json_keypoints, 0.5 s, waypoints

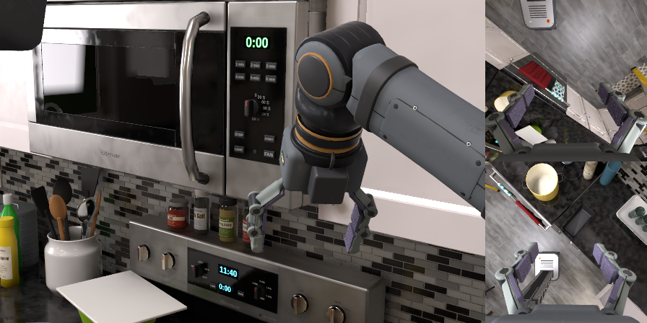R 396 -343 1468, 46 2 -89, -2 -100 -3, 94. L 400 338 1433, 0 0 -100, 0 100 0, 106. Camera -270 -196 1702, 97 -11 -21, -11 -99 1
{"right": {"points": [340.8, -344.8, 1574.1, 397.4, -285.8, 1469.4, 394.9, -399.7, 1465.8]}, "left": {"points": [400.4, 337.9, 1553.1, 400.4, 400.8, 1433.0, 400.3, 274.8, 1433.2]}}

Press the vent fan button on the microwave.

{"right": {"points": [419.7, -355.2, 1547.2, 502.7, -343.2, 1460.0, 498.9, -374.3, 1457.7]}, "left": {"points": [402.5, 336.3, 1552.8, 402.5, 399.1, 1432.8, 402.4, 273.1, 1432.9]}}
